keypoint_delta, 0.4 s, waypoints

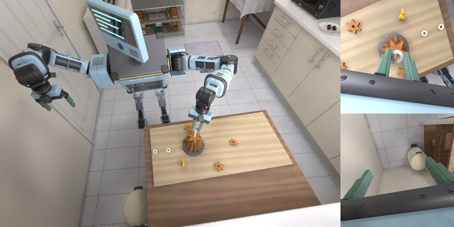R -582 617 496, 0 100 0, 99 0 16, 110. L 104 772 435, -17 93 -32, -89 -1 46, 24. Base. Camera 1769, -4 82 57, 100 5 0

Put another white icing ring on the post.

R500500500 L498506498503499497495499501 B500500500
